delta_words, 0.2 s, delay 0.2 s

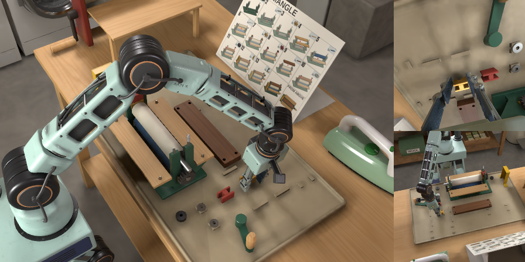R 159 1071 761, -10 98 15, -83 0 -55, 41. Base. Camera 1112, 0 75 66, 100 0 0

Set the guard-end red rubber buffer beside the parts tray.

R up 2 open 11 B500500500
